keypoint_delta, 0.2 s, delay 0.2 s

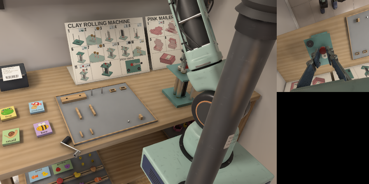R 258 489 953, 0 100 0, -90 0 -43, 23. Base. Camera 698, 5 57 82, 100 -9 0

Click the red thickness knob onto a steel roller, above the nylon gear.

R497504508478500491520500511 B500500500
